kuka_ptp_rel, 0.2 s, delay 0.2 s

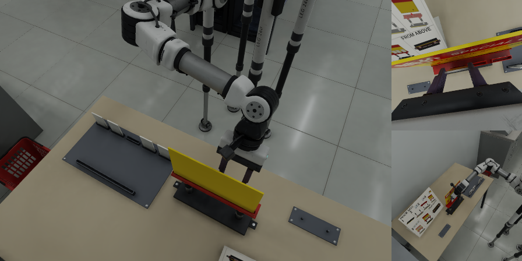R joints -11 103 -96 95 -102 82 -93, 609 492 228, 40 14 -91, 35 -93 1, 52. Torso joints 667. Base. Camera 833 645 869, -33 -43 -84, -76 64 -3

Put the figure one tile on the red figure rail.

PTP_REL {A1 -0.06, A2 -0.31, A3 -0.45, A4 0.10, A5 -0.41, A6 -0.32, A7 0.25}
GRIP(50.2)
